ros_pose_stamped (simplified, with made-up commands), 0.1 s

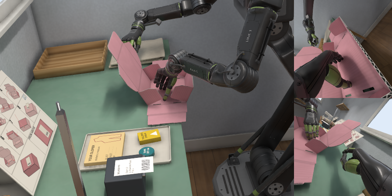R 554 -246 859, 13 42 -90, 42 80 44, 0, tips 33 78 95, 29 110 121, 6 41 64, -10 38 59, -22 37 54. L 430 40 797, 42 -1 -91, -2 100 -2, 80, tips 14 0 125, 19 -95 125, 4 -95 125, -13 -96 121, -28 -96 107. Base. Camera 416 1632 1598, 5 -89 -46, -99 1 -14
right_pose: {position: {x: 0.5536, y: -0.2463, z: 0.8588}, orientation: {x: 0.224, y: 0.948, z: 0.228, w: 0.017}}
right_gripper: {position: 0.0000}
right_thumb: {thumb_x: 0.0328, thumb_y: 0.0784, thumb_z: 0.0945}
right_index: {index_x: 0.0293, index_y: 0.1099, index_z: 0.1213}
right_middle: {middle_x: 0.0056, middle_y: 0.0406, middle_z: 0.0637}
right_ring: {ring_x: -0.0097, ring_y: 0.0375, ring_z: 0.0588}
right_little: {little_x: -0.0221, little_y: 0.0374, little_z: 0.0543}
left_pose: {position: {x: 0.4302, y: 0.0398, z: 0.7972}, orientation: {x: -0.014, y: 0.977, z: -0.006, w: 0.215}}
left_gripper: {position: 0.0798}
left_thumb: {thumb_x: 0.0140, thumb_y: 0.0001, thumb_z: 0.1247}
left_index: {index_x: 0.0193, index_y: -0.0946, index_z: 0.1248}
left_middle: {middle_x: 0.0041, middle_y: -0.0947, middle_z: 0.1255}
left_ring: {ring_x: -0.0128, ring_y: -0.0960, ring_z: 0.1214}
left_little: {little_x: -0.0279, little_y: -0.0961, little_z: 0.1066}
base: {forward: 0.0000, left: 0.0000, turn_left: 0.000}

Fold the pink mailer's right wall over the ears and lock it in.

right_pose: {position: {x: 0.5360, y: -0.2188, z: 0.8755}, orientation: {x: 0.226, y: 0.948, z: 0.224, w: 0.019}}
right_thumb: {thumb_x: 0.0333, thumb_y: 0.0778, thumb_z: 0.0953}
right_index: {index_x: 0.0287, index_y: 0.1100, index_z: 0.1211}
right_middle: {middle_x: 0.0056, middle_y: 0.0406, middle_z: 0.0636}
right_ring: {ring_x: -0.0097, ring_y: 0.0378, ring_z: 0.0591}
right_little: {little_x: -0.0218, little_y: 0.0370, little_z: 0.0545}
left_pose: {position: {x: 0.4304, y: 0.0438, z: 0.7861}, orientation: {x: -0.015, y: 0.977, z: 0.012, w: 0.212}}
left_gripper: {position: 0.0796}
left_thumb: {thumb_x: 0.0150, thumb_y: -0.0004, thumb_z: 0.1246}
left_index: {index_x: 0.0211, index_y: -0.0935, index_z: 0.1257}
left_middle: {middle_x: 0.0040, middle_y: -0.0949, middle_z: 0.1255}
left_ring: {ring_x: -0.0128, ring_y: -0.0967, ring_z: 0.1216}
left_little: {little_x: -0.0279, little_y: -0.0962, little_z: 0.1067}
base: {forward: 0.0000, left: 0.0001, turn_left: 0.000}
